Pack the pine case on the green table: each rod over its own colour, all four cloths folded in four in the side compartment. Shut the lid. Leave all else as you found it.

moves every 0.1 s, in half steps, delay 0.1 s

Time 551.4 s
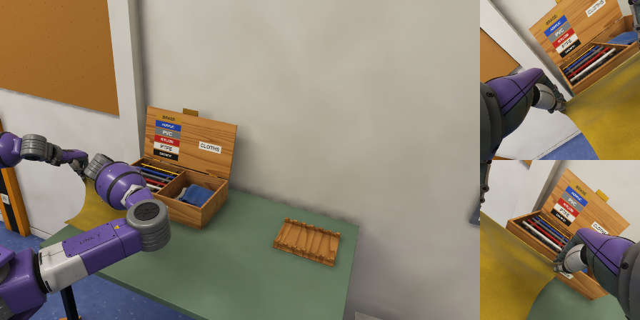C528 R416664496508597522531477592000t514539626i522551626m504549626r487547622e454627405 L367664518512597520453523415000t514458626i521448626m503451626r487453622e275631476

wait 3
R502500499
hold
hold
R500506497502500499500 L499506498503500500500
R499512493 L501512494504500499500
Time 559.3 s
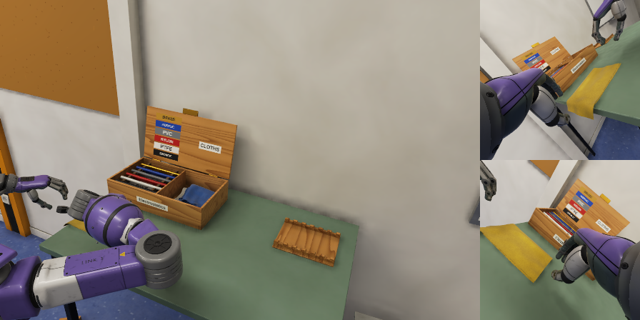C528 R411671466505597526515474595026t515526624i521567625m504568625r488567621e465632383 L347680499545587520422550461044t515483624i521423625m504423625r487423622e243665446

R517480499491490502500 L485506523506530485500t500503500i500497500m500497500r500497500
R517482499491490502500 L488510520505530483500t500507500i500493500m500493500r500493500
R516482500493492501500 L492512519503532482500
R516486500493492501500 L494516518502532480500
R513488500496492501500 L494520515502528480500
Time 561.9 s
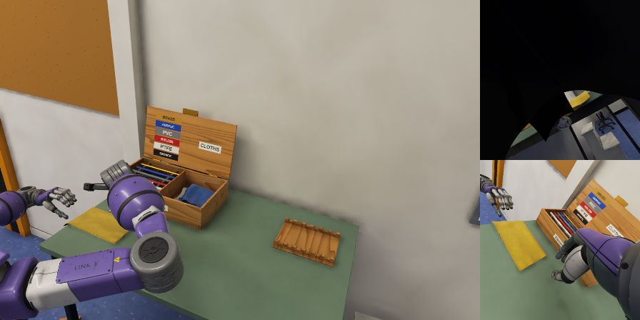C528 R423660465499600509493491599026t515526624i521567625m504568625r488567621e466625374 L349697509584541465462591516058t515490624i521417625m504417625r487416622e289684464

L537506486500502500500
L534504485500502500500
L530504486
L528502487
L528500487e501510494
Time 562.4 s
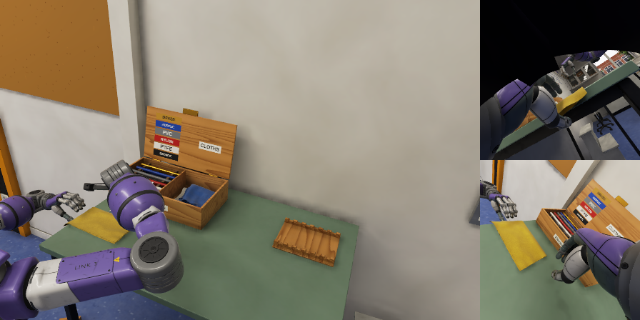C528 R423660465499600509493491599026t515526624i521567625m504568625r488567621e466625374 L359699504584541464462591516058t515490624i521417625m504417625r487416622e293687461

L528500487e501508494
L522500490e503508495
L517500492e505506496
Le502504499
L503500500
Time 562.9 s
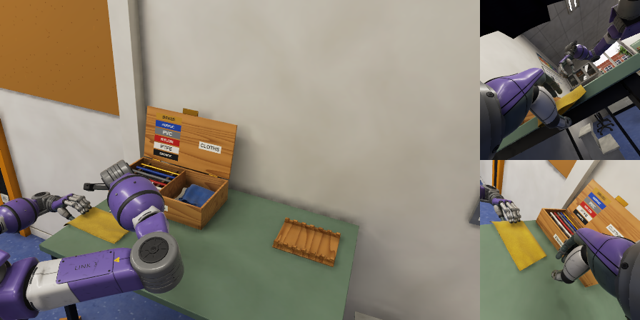C528 R423660465499600509493491599026t515526624i521567625m504568625r488567621e466625374 L365699502584541464462591516058t515490624i521417625m504417625r487416622e294690460

hold
L500500500
hold
L497496500
L496492501
L496488501499502498500
L496486501
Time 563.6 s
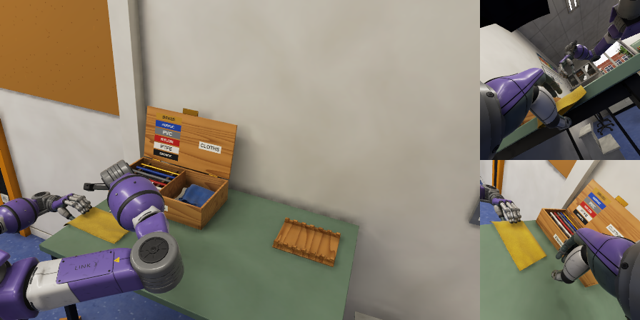C528 R423660465499600509493491599026t515526624i521567625m504568625r488567621e466625374 L365698502584541464462591516058t515490624i521417625m504417625r487416622e293690459

L496482501
L496482501
L498482501
L500482500
L500486500
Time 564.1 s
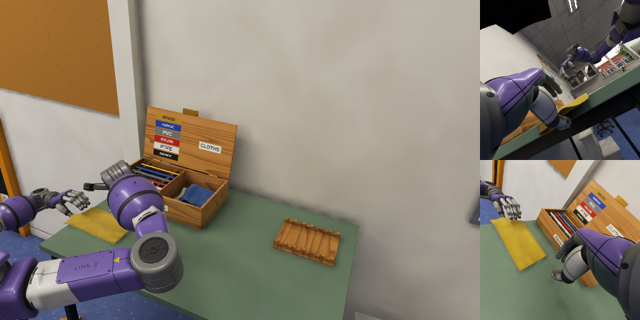C528 R423660465499600509493491599026t515526624i521567625m504568625r488567621e466625374 L364694502583540463463591516058t515490624i521417625m504417625r487416622e292689460

L498490501
hold
hold
hold
L500502500t500497500i500501500r500505500
L498504501t500493500i500504500m500501500r500506500
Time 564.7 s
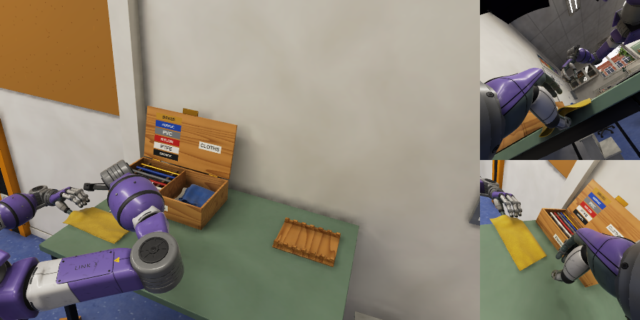C528 R423660465499600509493491599026t515526624i521567625m504568625r488567621e466625374 L364692502584540463463591516058t515490624i521417625m504417625r487416622e291689460

L498506501503500500500t500497500i500503500m500502500r500502500
L498504501t500495500i500505500m500505500r500504500
L498504501500500500500i500505500
L497504503t500496500i500505500m500504500r500505500
L497504500t500496500i500505500m500504500r500504500
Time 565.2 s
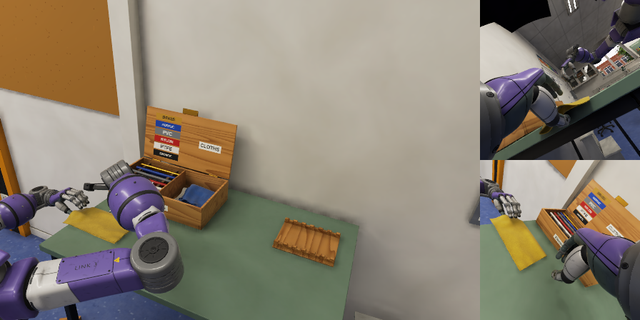C528 R423660465499600509493491599026t515526624i521567625m504568625r488567621e466625374 L364693502584541463463591517047t515483624i521422625m504421625r487422622e292689460

L497504500i500505500m500504500r500505500
L497504500t500497500i500504500m500504500r500504500
L497504503t500497500i500504500m500504500r500505500
L497504503t500497500i500504500m500504500
L498504501t500497500i500504500m500504500r500505500
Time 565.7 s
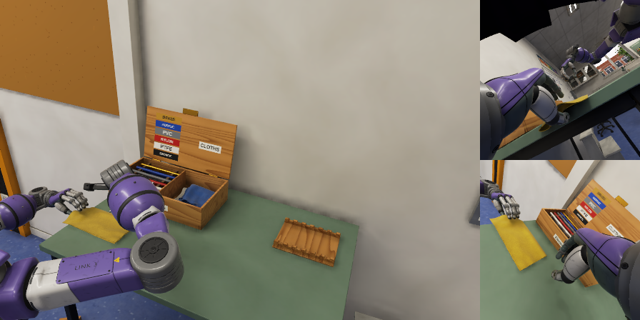C528 R423660465499600509493491599026t515526624i521567625m504568625r488567621e466625374 L363694502584541463463591517036t515479624i521429625m504426625r487429622e292689460

L498504501t500497500i500504500m500504500
L498504501t500496500i500504500m500504500r500505500
L498504501i500504500m500504500
L497504500t500494500i500504500m500504500r500505500
L497504500t500496500i500504500m500504500
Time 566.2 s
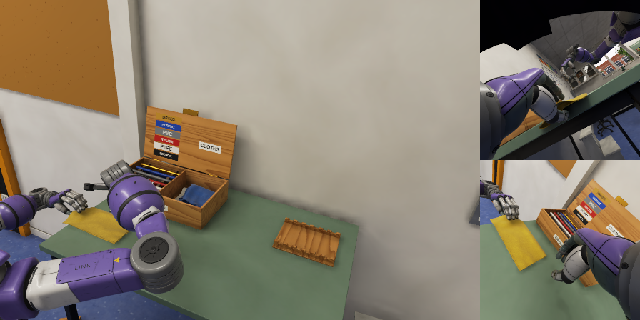C528 R423660465499600509493491599026t515526624i521567625m504568625r488567621e466625374 L362695503584541463463591517025t515474624i521435625m504433625r487436622e292689460

L497504500t500496500i500503500m500504500
L498502501t499496500m500504500
Lm500503500
Lt500495499i500504499m500501500r500504500
Lt501489497i500508498m500503499r500505500
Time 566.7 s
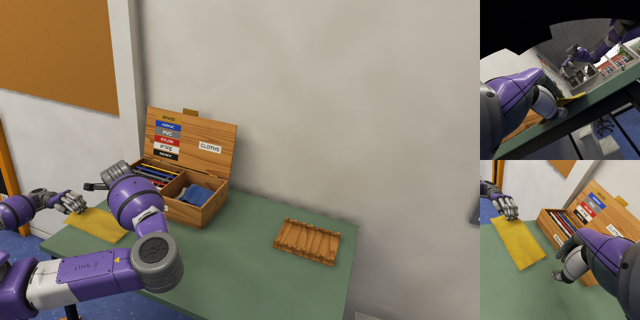C528 R423660465499600509493491599026t515526624i521567625m504568625r488567621e466625374 L362696503584541463463591517014t515468624i521439625m504439625r487439622e292688460

Lt502485495i500510497m500504498r500505500
Lt501489496m500503499
Lt501495498i500504499r500502500
L498504501t501496499
L497506500500498500500
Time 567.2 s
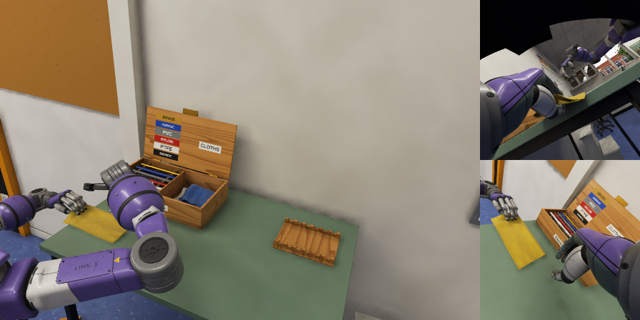C528 R423660465499600509493491599026t515526624i521567625m504568625r488567621e466625374 L362696503584541463463591517001t515460622i521445624m504442624r487445622e292688460

L497506500i499504499m500501500r500501500
hold
Lr500501500
Lm500501500r500501500
hold
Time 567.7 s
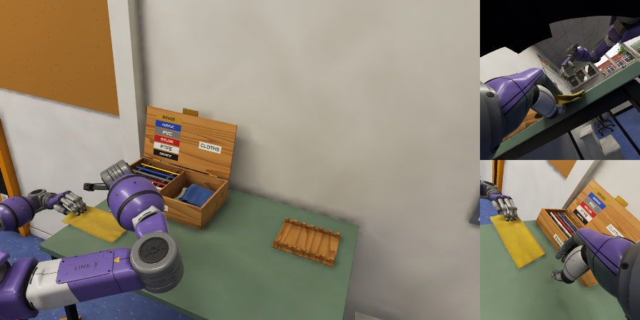C528 R423660465499600509493491599026t515526624i521567625m504568625r488567621e466625374 L361697503584541464463591516001t515460622i521444625m504443624r487446622e292689460

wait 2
Lm500501500r500501500
L501498502
R502498499 L503492500500500503500
R505498496 L502484499501498504500i500505499
R508496494500498500500 L502474499502498506500
R509494492 L503466497503496507500
R511494494 L506464495502494509500t501495499m500501500r500501500
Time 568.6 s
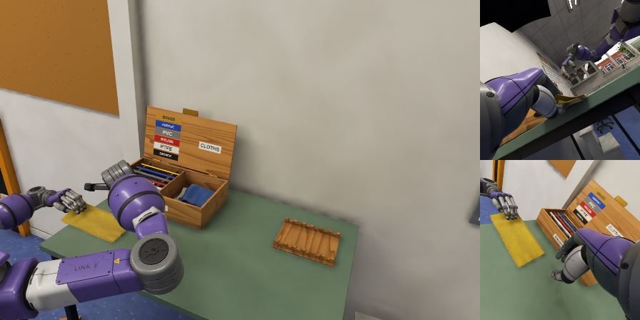C528 R423659464499600508492492599026t515526624i521567625m504568625r488567621e466626373 L362693503583543465460590517001t515460622i521445625m504443624r487447622e290689460

R511492491 L509462492503492510500i499505498e465498492
R511490491497502500500 L516454487503488510500
R511488488 L520450484503486513500t501494498r500501500
R511488488497502500500 L522450480503484513500
R513490487497502500500 L522450480503484513500i500506498
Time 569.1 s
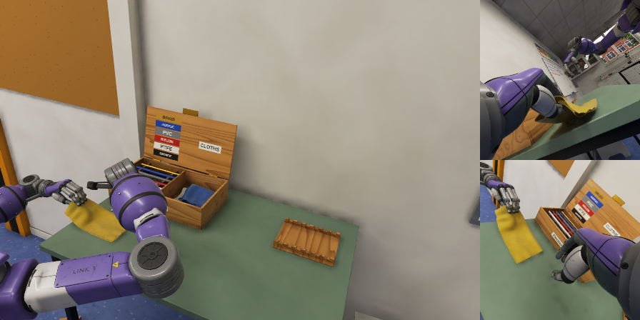C528 R426657462499600507493493599026t515526624i521567625m504568625r488567621e466625371 L365683501580553473449585515000t515460623i520445625m504444624r487448622e281689457

R512490490497502500500 L522452480503484513500
R512488490497502500500 L523452481503484513500
R511488488497502500500 L523450481503482513500e468472511
R511488488497502500500 L522450480503482513500m500501499
R511488488497502500500 L521450481503480513500
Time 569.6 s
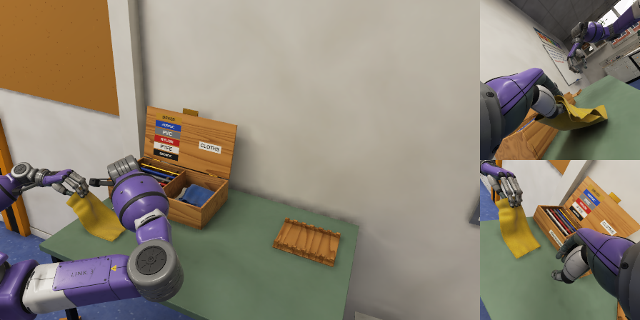C528 R430654459500600505495495600026t515526624i521567625m504568625r488567621e466625368 L371670496576564487436577509000t515460623i521446625m504444624r487449622e273684458

R511490491497502500500 L519450482502476512500m500501500
R509492492 L516452485500474510500
R506492495497500500500 L512452486499474511500
R505492493 L510456487498474510500
R505494493 L510458490499472508500
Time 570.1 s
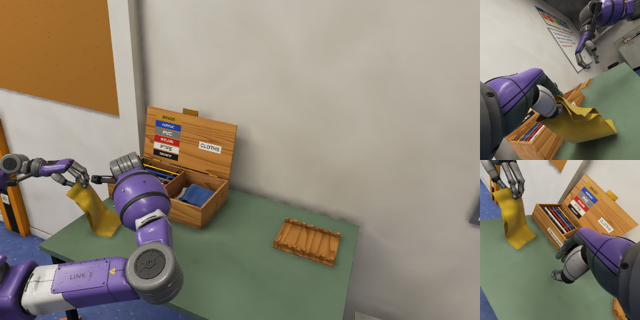C528 R432651456500600503496497600026t515526624i521567625m504568625r488567621e466625366 L376657492568573503427568495000t515460623i521446625m504445624r487449622e266672463

R505494493497502500500 L510460490498472507500
R505494496 L508460491496472508500
R505492496 L508460491496472508500
R506494495 L508460491499472508500
R506494495 L508462491498474510500
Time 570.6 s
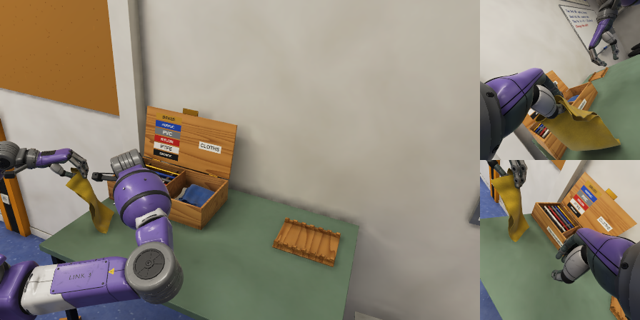C528 R434649455500600501497499600026t515526624i521567625m504568625r488567621e466624366 L378646490559578518426562474000t515460623i521446625m504445624r487449622e269664468

R503494495497502500500 L506464495495474509500
R502494496 L503468497493474511500
R503496497 L500470500492474512500
R503498497 L499470498489474512500
R502498499 L497472500489476512500
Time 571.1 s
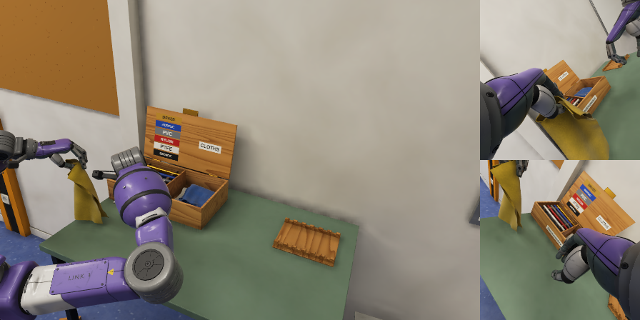C528 R435648454500600500498500600026t515526624i521567625m504568625r488567621e466624365 L378637489546585527430553453000t515460623i521446625m504445624r487449622e280656475

L497476503490478513500
R500498500 L497476503490478513500
Re499494498 L495478504487476513500
R500498497 L493478503487476513500
L494480505487478513500e528452506
